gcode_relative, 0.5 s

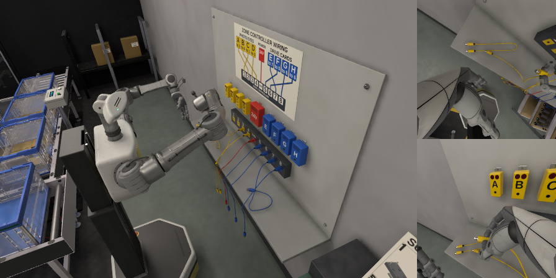R 593 322 1012, -15 62 -77, 98 17 -6, 0, tips 18 38 122, 20 60 123, 7 48 68, -11 46 60. L 463 408 990, -24 -89 -38, -37 -28 89, 104, tips 9 10 133, 25 -112 135, 6 -113 135, -11 -113 131. Base. Camera 160 -1030 1856, 24 76 -60, 93 -37 -10

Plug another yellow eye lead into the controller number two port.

T1 G91 G1 X17.4 Y-10.1 Z119.1 A1.0 B3.0 C-13.5 S0.4
